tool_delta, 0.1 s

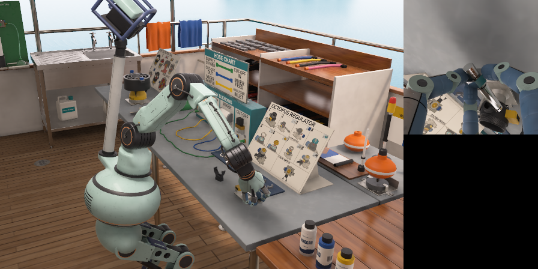R 220 810 1342, 38 86 35, -83 15 53, 16, tips 0 -12 146, 20 11 146, -12 7 146. Base. Camera 883, 0 38 92, 100 0 0

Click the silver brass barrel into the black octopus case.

R497498502500500500485t501507497i490493495m507496496 B500500500
